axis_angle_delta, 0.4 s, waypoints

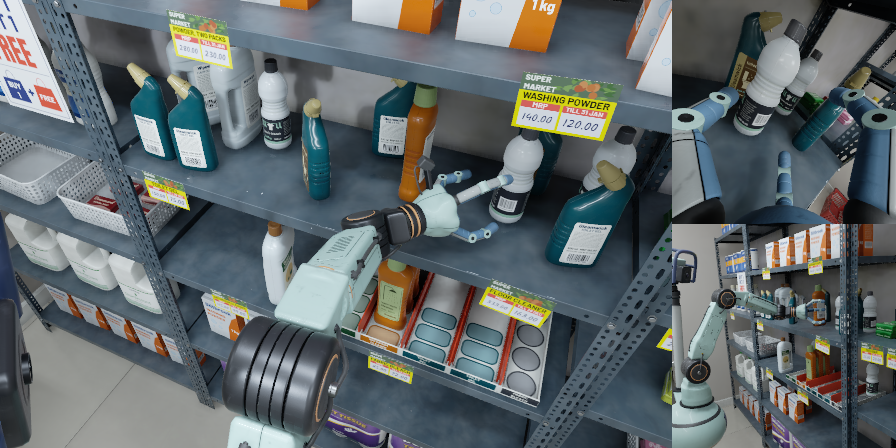R 695 -109 498, 77 -64 -1, -64 -77 0, 111, tips 0 -64 147, 55 32 146, -55 32 147. Base. Camera -38 -141 1071, 66 30 -69, 41 -91 0

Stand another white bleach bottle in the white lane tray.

position: 7.7 -4.3 0.1; rotation: -0.69 -0.24 0.68 0.5; gripper: 11.1; thumb: 0.0 0.0 0.0; index: 0.0 0.0 0.0; middle: 0.0 0.0 0.0
base: 0.0 0.0 0.0
